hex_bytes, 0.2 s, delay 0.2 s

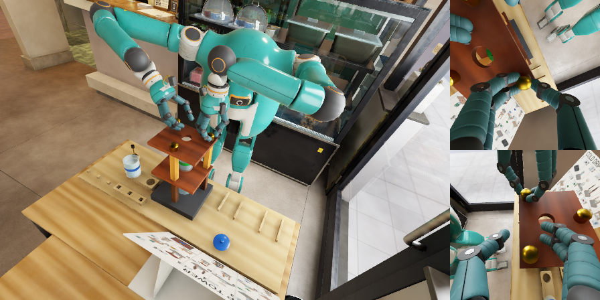R -73 418 587, 69 64 -34, -44 -1 -90, 50, tips 0 -34 146, 12 34 146, -12 32 146. L 21 420 536, 0 100 -1, 84 0 55, 14, tips 0 16 145, 12 -16 146, -12 -14 146. Base. Camera 751, 10 67 74, 99 -15 0

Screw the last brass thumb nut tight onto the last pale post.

80180A8138008008009AF8008008008008008008008008007F88078018027FD750FFF800800800800800800800800800800800800
